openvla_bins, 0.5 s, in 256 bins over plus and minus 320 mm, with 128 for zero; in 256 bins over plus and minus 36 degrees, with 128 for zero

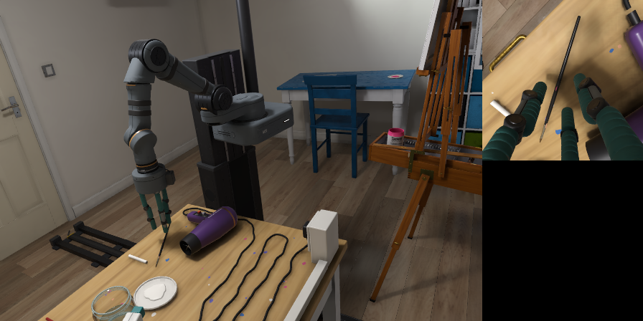R -254 206 1147, 13 91 40, 51 -40 76, 42. Base. Camera 673, -13 -91 -40

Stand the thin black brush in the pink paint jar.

131 143 134 128 128 128 83 128 128 128
